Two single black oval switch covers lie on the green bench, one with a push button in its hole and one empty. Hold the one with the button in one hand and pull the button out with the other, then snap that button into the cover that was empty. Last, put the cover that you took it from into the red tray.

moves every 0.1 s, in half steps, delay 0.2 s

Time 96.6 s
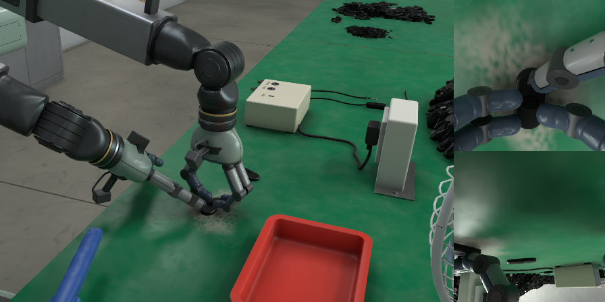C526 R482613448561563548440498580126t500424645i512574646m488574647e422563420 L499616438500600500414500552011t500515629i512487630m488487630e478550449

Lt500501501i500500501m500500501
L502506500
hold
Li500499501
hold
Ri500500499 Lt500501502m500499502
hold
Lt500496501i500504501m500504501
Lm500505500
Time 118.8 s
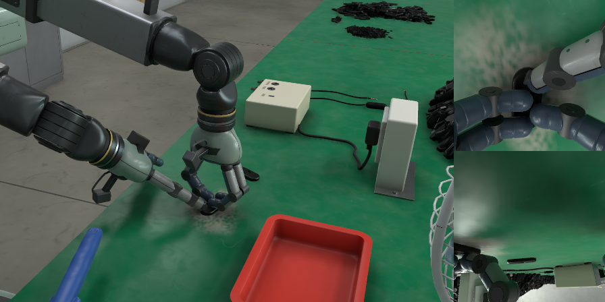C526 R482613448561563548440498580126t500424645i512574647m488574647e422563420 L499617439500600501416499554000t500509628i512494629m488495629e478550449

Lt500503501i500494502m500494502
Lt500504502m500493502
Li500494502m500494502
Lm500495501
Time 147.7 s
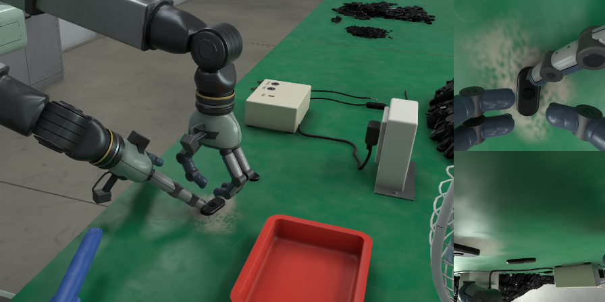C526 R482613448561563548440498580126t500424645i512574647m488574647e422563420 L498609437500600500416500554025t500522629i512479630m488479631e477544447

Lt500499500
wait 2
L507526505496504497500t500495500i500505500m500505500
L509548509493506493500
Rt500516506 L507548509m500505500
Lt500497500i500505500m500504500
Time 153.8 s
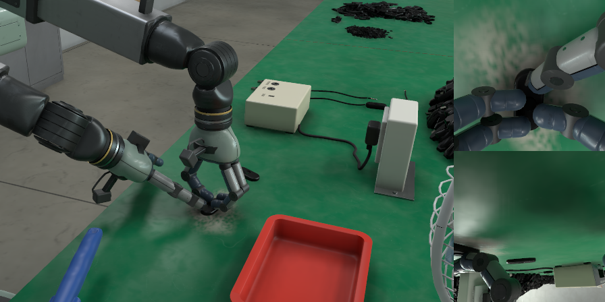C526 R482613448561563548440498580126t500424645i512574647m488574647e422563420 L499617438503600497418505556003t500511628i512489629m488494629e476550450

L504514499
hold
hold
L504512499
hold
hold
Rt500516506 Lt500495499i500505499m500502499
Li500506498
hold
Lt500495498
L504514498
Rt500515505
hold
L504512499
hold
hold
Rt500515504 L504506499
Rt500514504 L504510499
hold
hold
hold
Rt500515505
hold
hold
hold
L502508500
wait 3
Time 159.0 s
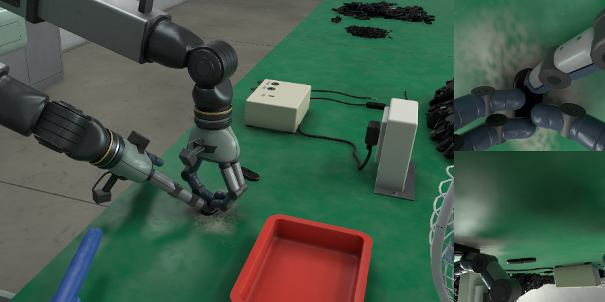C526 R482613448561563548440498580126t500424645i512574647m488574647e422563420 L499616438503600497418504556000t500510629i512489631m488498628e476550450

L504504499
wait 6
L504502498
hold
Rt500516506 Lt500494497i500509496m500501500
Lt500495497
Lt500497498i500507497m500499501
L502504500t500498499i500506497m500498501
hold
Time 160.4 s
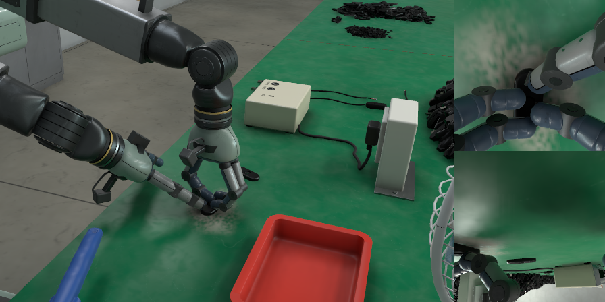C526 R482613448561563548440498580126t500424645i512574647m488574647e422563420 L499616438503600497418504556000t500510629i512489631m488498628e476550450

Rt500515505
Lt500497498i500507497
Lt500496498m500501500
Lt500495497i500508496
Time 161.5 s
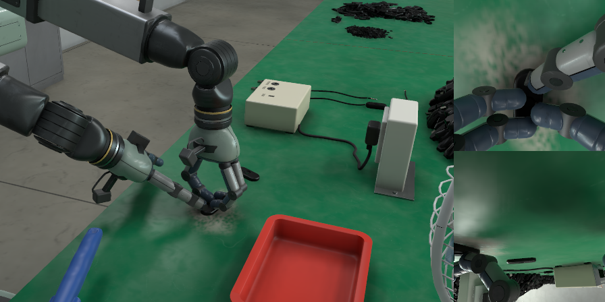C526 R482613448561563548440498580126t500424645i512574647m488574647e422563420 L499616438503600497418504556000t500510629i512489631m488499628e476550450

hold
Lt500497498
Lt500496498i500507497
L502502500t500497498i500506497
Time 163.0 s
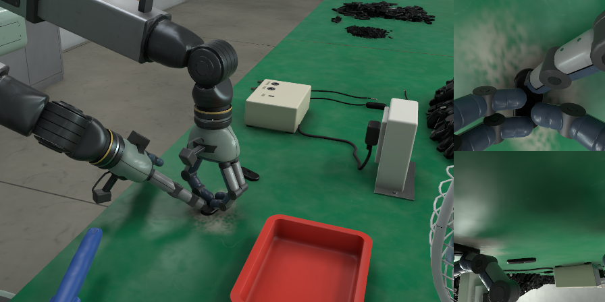C526 R482613448561563548440498580126t500424645i512574647m488574647e422563420 L499616438503600497418504556000t500510630i512489631m488496629e476550450

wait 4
L502500500
Rt500515506
hold
hold
hold
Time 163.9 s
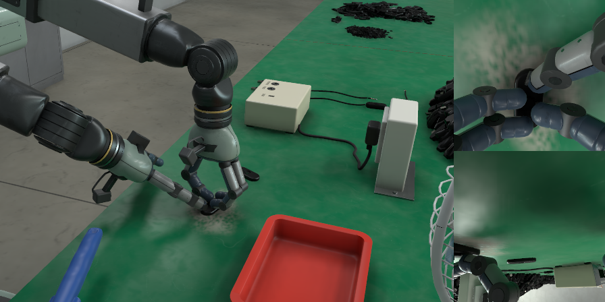C526 R482613448561563548440498580126t500424645i512574647m488574647e422563420 L499616438503600497418504556000t500510630i512490631m488496629e476549450

Rt500515505
hold
hold
Rt500514504
hold
hold
Rt500514504
hold
hold
Rt500514505
hold
hold
L504500499
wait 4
Rt500515505
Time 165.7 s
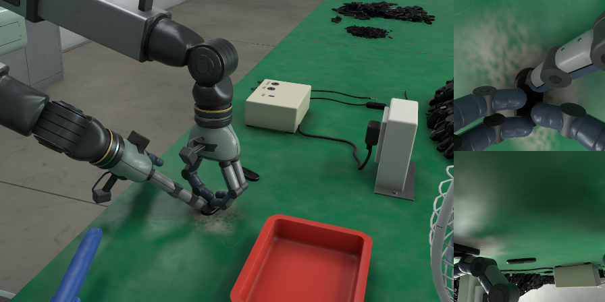C526 R482613448561563548440498580126t500424645i512574647m488574647e422563420 L499615438503600497418504556000t500510630i512490631m488496629e476549450

hold
hold
L502500498
hold
hold
hold
hold
hold
hold
hold
Rt500516506 L504500499
hold
hold
hold
Rt500515505
hold
hold
hold
Rt500514504 L502500500
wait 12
Rt500515505 L512480513
L520460528
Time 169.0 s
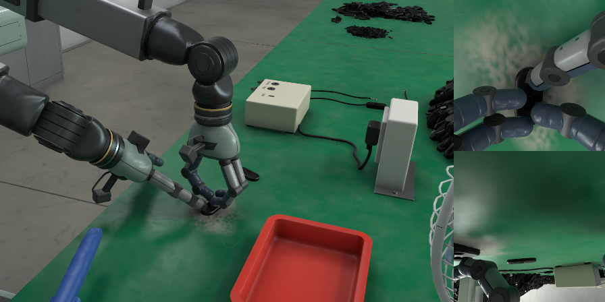C526 R482613448561563548440498580126t500424645i512574647m488574647e422563420 L499615438503600497418504556000t500510630i512490631m488496629e476549450

L530450545i500504498m500501500
L536456558t500498499m500502500
L541472567t500497499i500502500m500503499
L533484554
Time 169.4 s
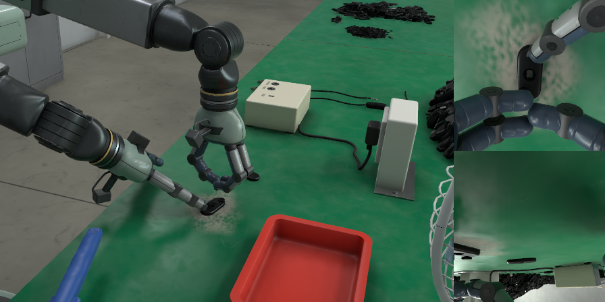C526 R482613448561563548440498580126t500424645i512574647m488574647e422563420 L502609443503600497418504556000t500508628i512495629m488496629e477544453

Lt500496498i500503499m500503498
Lt500495498i500503499m500504498
Lt500496498i500503499
Lt500500501i500500501m500501501
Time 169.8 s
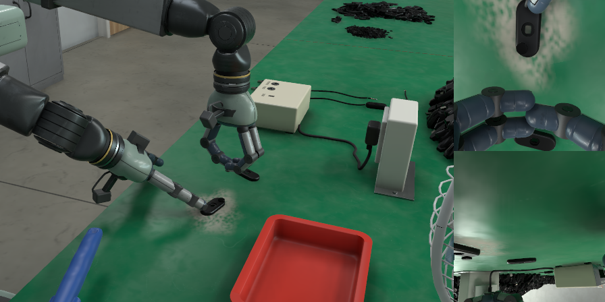C526 R482613448561563548440498580126t500424645i512574647m488574647e422563420 L506606451503600497418504556000t500506627i512496629m488497629e481541461

L501504492t500502501i500499501m500499501
L493514475t500505501i500495501m500495501
L482524456t500510502i500489501m500489500
L476532443t500512501i500487501m500486500
L476530443
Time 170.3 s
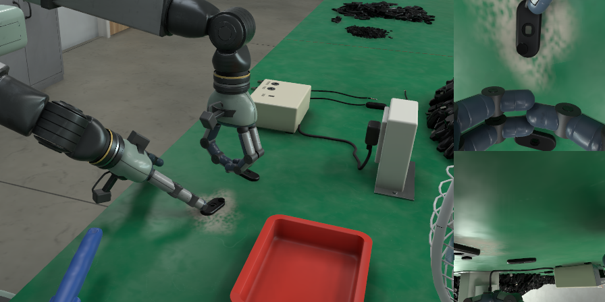C526 R482613448561563548440498580126t500424645i512574647m488574647e422563420 L505607449503600497418504556000t500508629i512494630m488495630e480542458

L484522458i500494500m500493501
Rt500516506 L493512479500498500500
Lt500501500
Lm500499500
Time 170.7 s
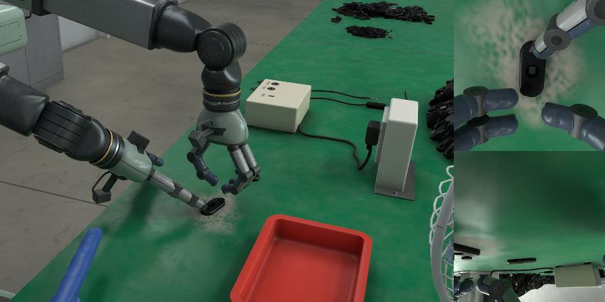C526 R482613448561563548440498580126t500424645i512574647m488574647e422563420 L502611441503600497418504556019t500519630i512482631m488483630e478545452

hold
Rt500515505
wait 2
L508516501t500499500
L514526502500502500500t500495498i500503499m500503499
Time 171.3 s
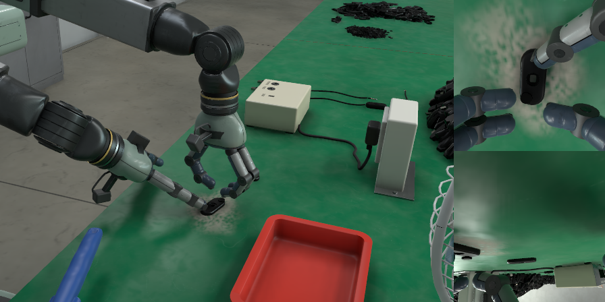C526 R482613448561563548440498580126t500424646i512574647m488574647e422563420 L501611440504600497417504556021t500520630i512482631m488482631e478546452

Rt500514504 L514526502t500496500i500504500m500504500
Lt500496498i500504499m500504499
Lt500499501i500502501m500503501
Lt500497498i500503498m500503498
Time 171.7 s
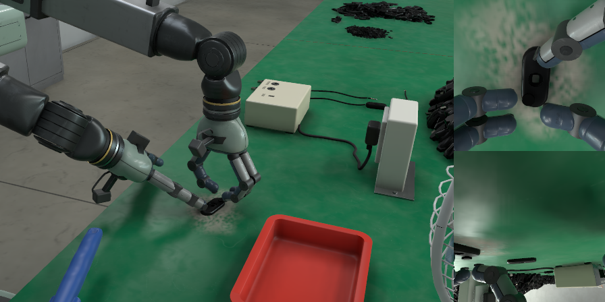C526 R482613448561563548440498580126t500424646i512574647m488574647e422563420 L503614441504600497417504556016t500516629i512484630m488483630e479548452

Lt500500501i500501500m500501500
Lt500498499i500503499m500503499
Lt500501501i500499501m500499501
Lt500501501i500499501
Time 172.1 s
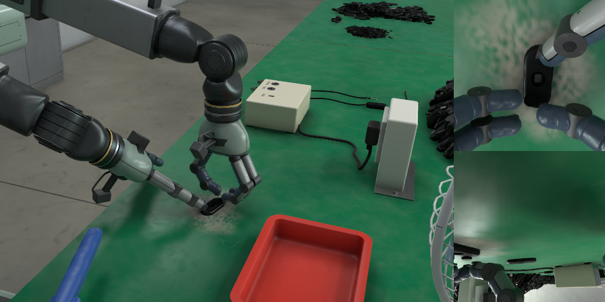C526 R482613448561563548440498580126t500424645i512574647m488574647e422563420 L503614441504600497418505557010t500514628i512487629m488487630e479548452

hold
hold
hold
hold
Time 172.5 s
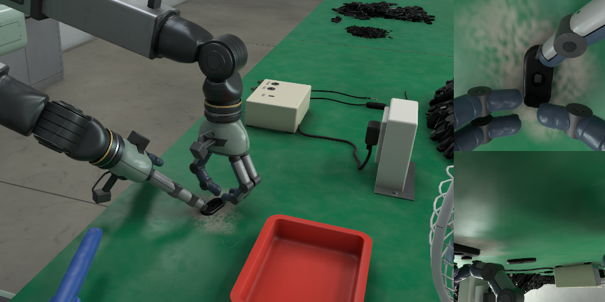C526 R482613448561563548440498580126t500424645i512574647m488574647e422563420 L503614441504600497418505557011t500515629i512486630m488486630e479548452

L504504499
hold
Rt500515505 L504508499
L502508500
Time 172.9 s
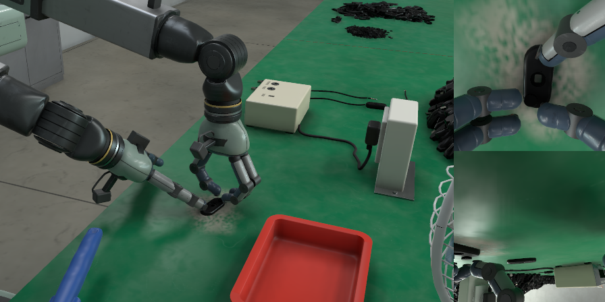C526 R482613448561563548440498580126t500424645i512574647m488574647e422563420 L503614441504600497418505557012t500515629i512486630m488486630e479548452

L502510500
L502510500
L502510500
L504510499
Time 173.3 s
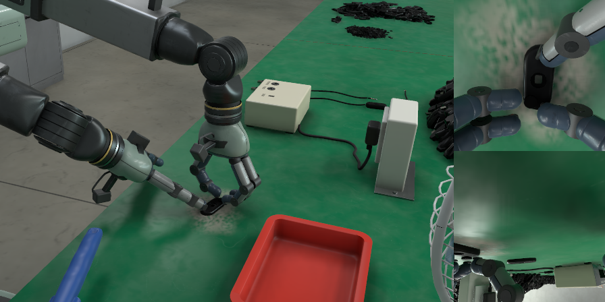C526 R482613448561563548440498580126t500424645i512574647m488574647e422563420 L503615441504600497418505557012t500515629i512486630m488486630e479549452

L504510499
L504500499
hold
L504500498t500501502
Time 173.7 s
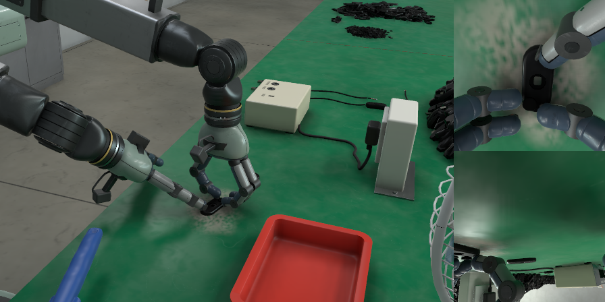C526 R482613448561563548440498580126t500424645i512574647m488574647e422563420 L503616441504600497418504557011t500514628i512486630m488486630e479550453

hold
hold
hold
hold
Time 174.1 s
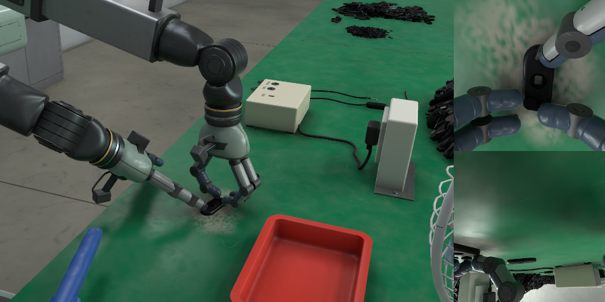C526 R482613448561563548440498580126t500424645i512574647m488574647e422563420 L503616441504600497418505557012t500515629i512486630m488486630e479550452

hold
Rt500516506
hold
hold
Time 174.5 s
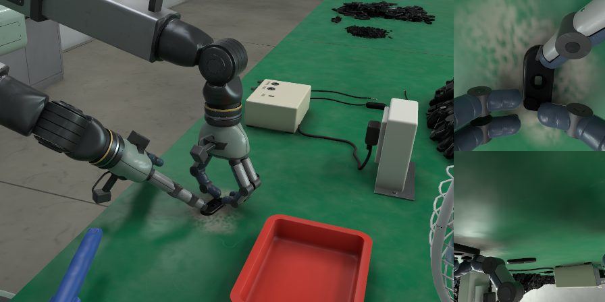C526 R482613448561563548440498580126t500424645i512574647m488574647e422563420 L503616441504600497418505557012t500515630i512486630m488486630e479550452

Lt500495500i500505500m500505500
Rt500515505
Lt500495500i500505500m500505500
Lt500496500i500505500m500505500
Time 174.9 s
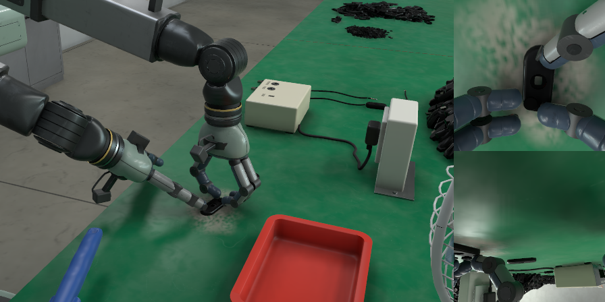C526 R482613448561563548440498580126t500424646i512574647m488574647e422563420 L503616441504600497418504557008t500513630i512488631m488488631e479550452

Lt500502500i500500499m500505500
Lt500501500i500501499m500502500
Rt500514504 Lt500499498i500502498m500500499
Lt500497498i500503499m500500499
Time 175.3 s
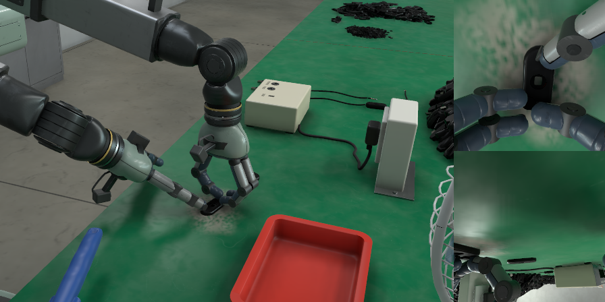C526 R482613448561563548440498580126t500424646i512574647m488574647e422563420 L503616441504600497418505557002t500510630i512490631m488493631e479550452

L502504500
hold
hold
L504504499
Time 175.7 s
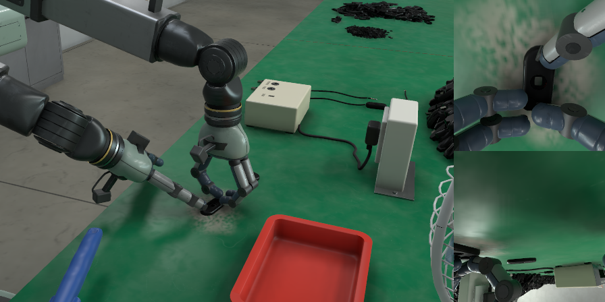C526 R482613448561563548440498580126t500424645i512574647m488574647e422563420 L503616441504600497418505557001t500510629i512490630m488494630e479550452

hold
hold
hold
hold
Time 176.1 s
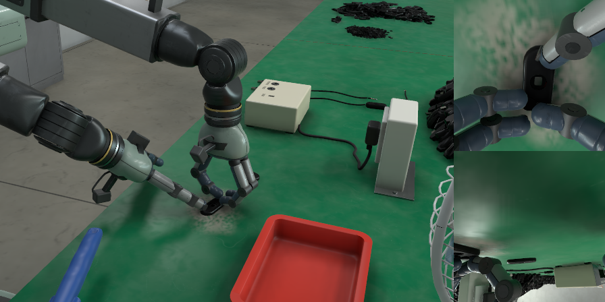C526 R482613448561563548440498580126t500424645i512574647m488574647e422563420 L503616441504600497418505557001t500510629i512490630m488494630e479550452

Rt500515505
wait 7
Li500504499
L502506500
hold
hold
Rt500516506
hold
hold
L504502499
hold
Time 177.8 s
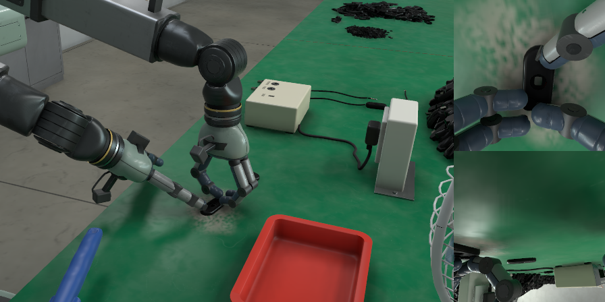C526 R482613448561563548440498580126t500424646i512574647m488574647e422563420 L503616441504600497418505557001t500510629i512490630m488494630e479550453

Rt500515505 L504500499
L502498500
L502496500
L502496498
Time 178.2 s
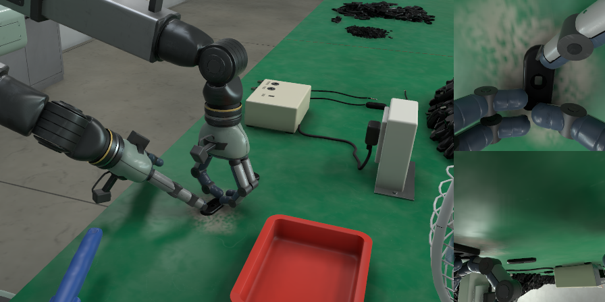C526 R482613448561563548440498580126t500424646i512574647m488574647e422563420 L503616441504600497418505557001t500510629i512490631m488494630e479550452

Rt500514504 L504496498
hold
hold
hold
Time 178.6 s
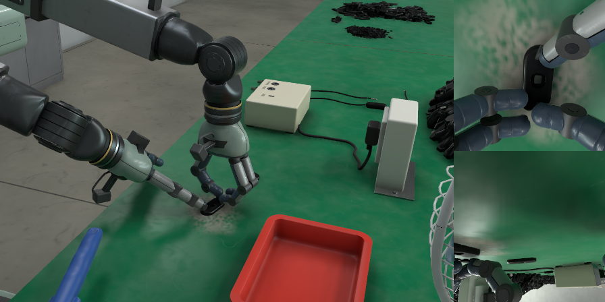C526 R482613448561563548440498580126t500424645i512574647m488574647e422563420 L503615441504600497418505557001t500510629i512491631m488494630e479549452

hold
L504498503
L505492507502498500500
L508488513
L511486519
L516486526
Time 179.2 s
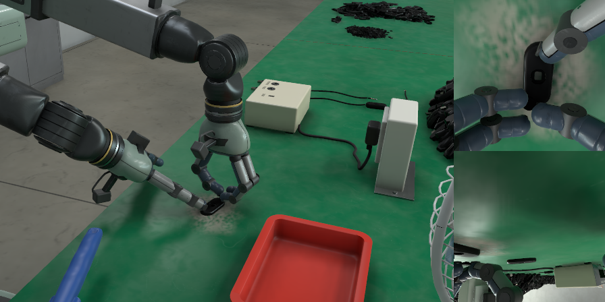C526 R482613448561563548440498580126t500424645i512574647m488574647e422563420 L503614442504600498417504556001t500510629i512491631m488494630e479548453

Rt500515505 L518486532
L521488538
L521490540
L524492543
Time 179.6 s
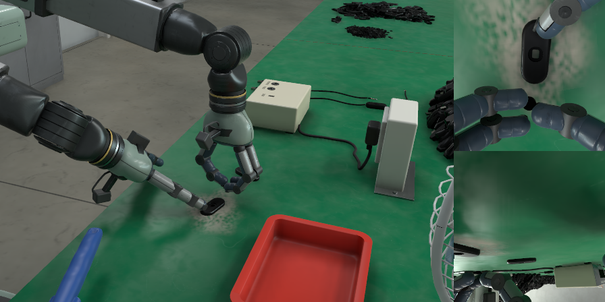C526 R482613448561563548440498580126t500424645i512574647m488574647e422563420 L506611447504600498417504556001t500510629i512491631m488494630e481546457

L524494547
L524496547
L525498549
L524500547t500498500i500504497
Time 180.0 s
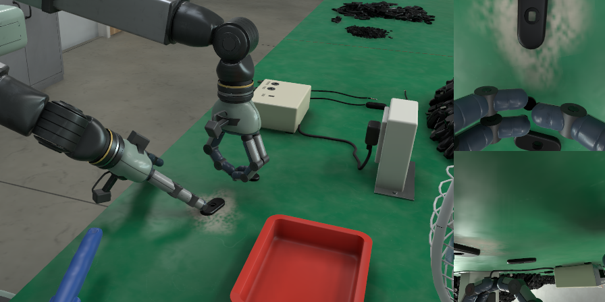C526 R482613448561563548440498580126t500424645i512574647m488574647e422563420 L509610454504600498417504556001t500510629i512491631m488494630e484545463

L524500545
L524500541
L521502538
L519502534
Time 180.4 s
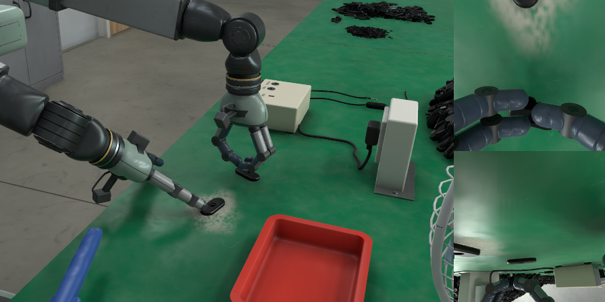C526 R482613448561563548440498580126t500424645i512574647m488574647e422563420 L512610462504600498417504556001t500511630i512491630m488494630e487544470

Rt500516506 L516502528
L513502521
L510502515
hold
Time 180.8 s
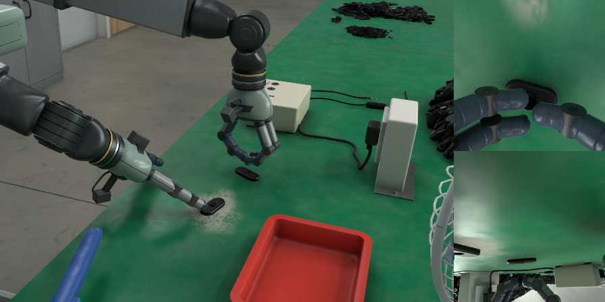C526 R482613448561563548440498580126t500424645i512574647m488574647e422563420 L514610467504600498417504556001t500511630i512491630m488494630e488544473

Rt500515505
hold
hold
L504508499
L504516499
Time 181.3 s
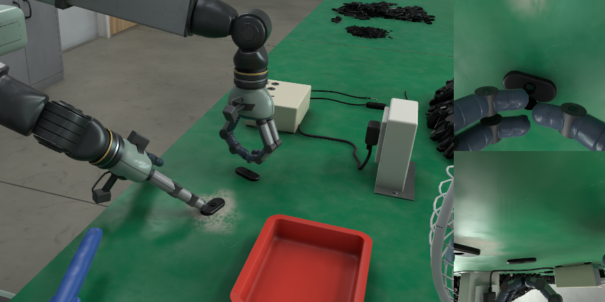C526 R482613448561563548440498580126t500424646i512574647m488574647e422563420 L515610468504600498417504556001t500511630i512491630m488494630e489544475

L504522498498500502500
Rt500514504 L502524498
L502524498
L502522500
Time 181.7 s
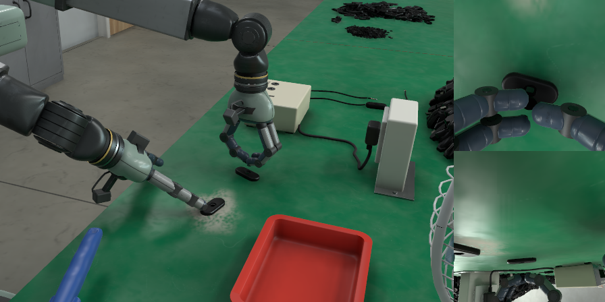C526 R482613448561563548440498580126t500424646i512574647m488574647e422563420 L515612468504600498417504556001t500511630i512491630m488494630e490546475

L504516499
Lt500497498i500503499
hold
hold
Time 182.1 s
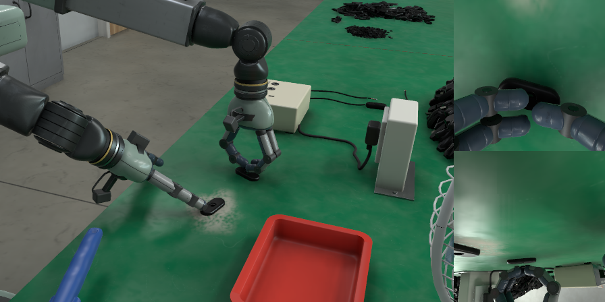C526 R482613448561563548440498580126t500424645i512574647m488574647e422563420 L515615468503600497417504556001t500511630i512491630m488494630e490549475

hold
hold
Rt500515505 L502502498
L502504498
L502506498
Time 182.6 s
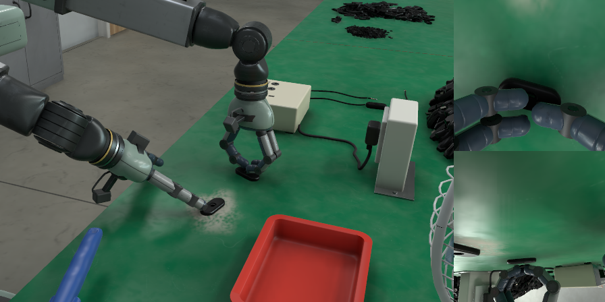C526 R482613448561563548440498580126t500424645i512574647m488574647e422563420 L515615468503600497417504556001t500511630i512491631m488494630e490549475

L502508498
L504510499
L504510499
L504510499
L502510500
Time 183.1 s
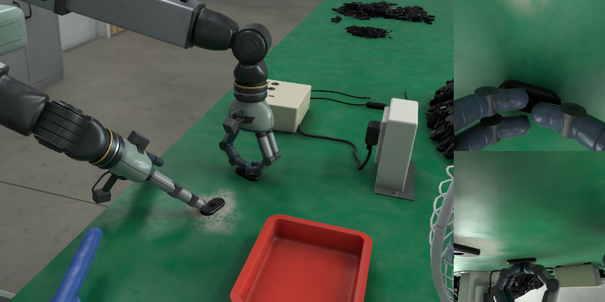C526 R482613448561563548440498580126t500424645i512574647m488574647e422563420 L515616468503600497417504556001t500511630i512491631m488494630e490550475

L504502499
Rt500516505
hold
hold
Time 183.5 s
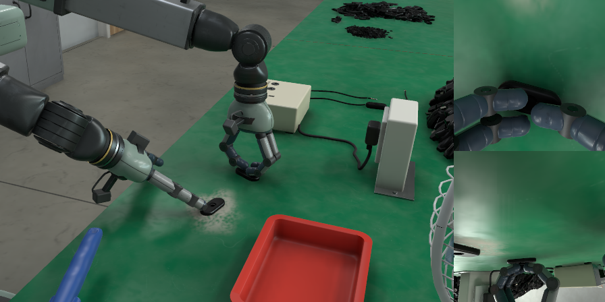C526 R482613448561563548440498580126t500424645i512574647m488574647e422563420 L515616468503600497417504556001t500510629i512490631m488494630e490550475

hold
hold
Rt500516506 L502502498t500499500i500503499
Li500501500
Lt500501500i500499500m500499500
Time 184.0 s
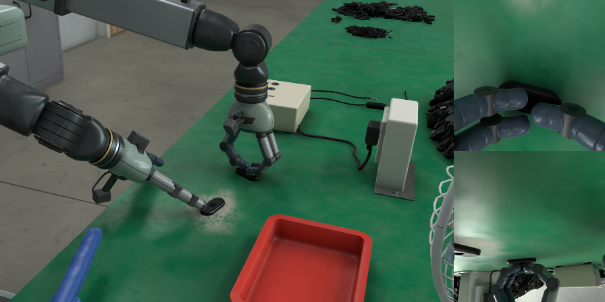C526 R482613448561563548440498580126t500424645i512574647m488574647e422563420 L515616468503600497417504556001t500510629i512490631m488494630e490550475

Lt500504500i500496500m500496500
Lt500506500i500494499m500493500
Rt500515505 Lt500511500i500491499m500489500
Lt500511501i500494500m500491501
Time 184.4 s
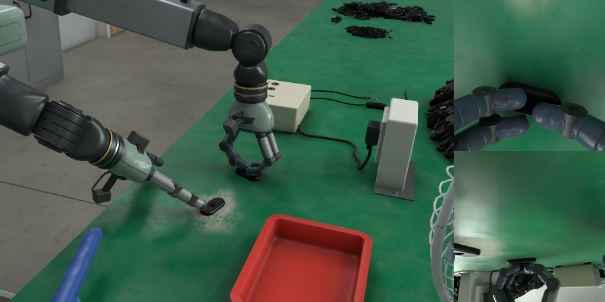C526 R482613448561563547440498580126t500424646i512574647m488574647e422563420 L515616468503600497417504556007t500513629i512488631m488491630e490550475

Lt500509501
Lt500506501
hold
Rt500514504 Lt500502501
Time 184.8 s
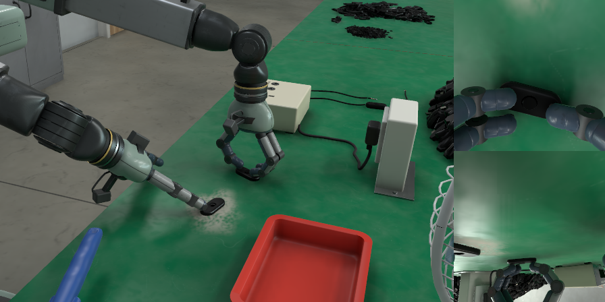C526 R482613448561563548440498580126t500424646i512574647m488574647e422563420 L515616468503600497417504556023t500522629i512482631m488482630e490550475

Lt500501501
Lt500499501
L502498500
L504494499t500498501
L504492499t500498501
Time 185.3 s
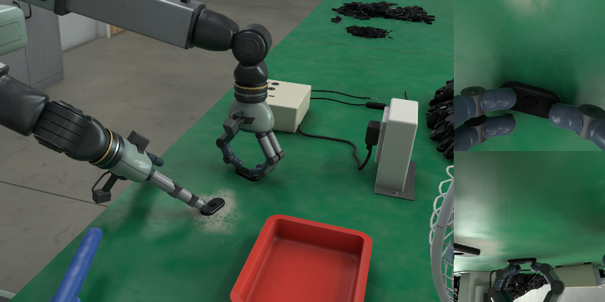C526 R482613448561563548440498580126t500424645i512574647m488574647e422563420 L515616468503600497417504556025t500524629i512482631m488482631e490550475

L504490499t500497500
Rt500515505
hold
hold
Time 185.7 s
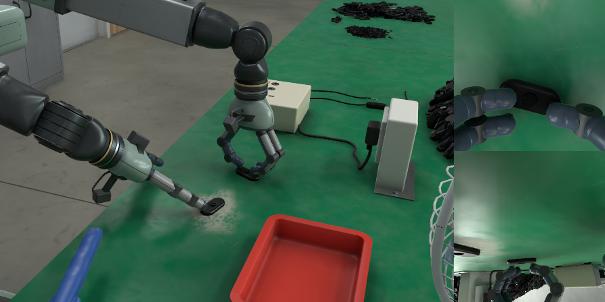C526 R482613448561563548440498580126t500424645i512574647m488574647e422563420 L515615468503600497417504556022t500522630i512482631m488482631e490549475

hold
L509502491t500499500
L516504484500502500500
L521504477
L521504477
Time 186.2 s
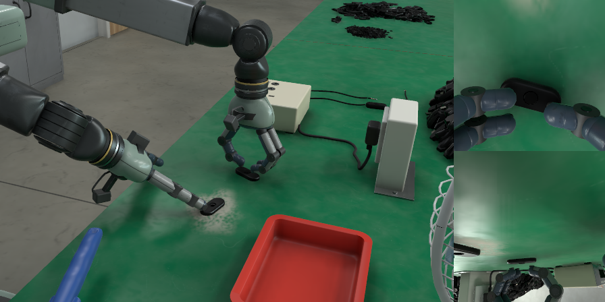C526 R482613448561563548440498580126t500424645i512574647m488574647e422563420 L516614467503600497417504556021t500520630i512482631m488482631e490548475

L516504482
Rt500516505
hold
hold
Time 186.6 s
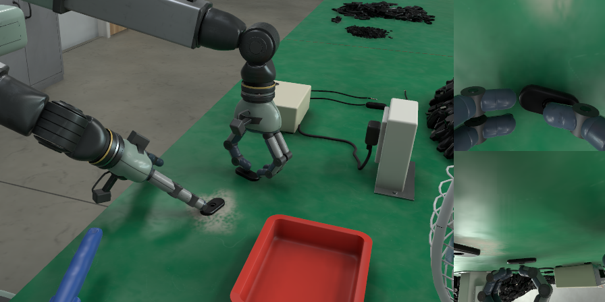C526 R482613448561563548440498580126t500424645i512574647m488574647e422563420 L518615464503600497418504557020t500519630i512482631m488482631e493549472

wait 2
Rt500516506 L504502501
L504504501
L504506501
L504510499
L502510500
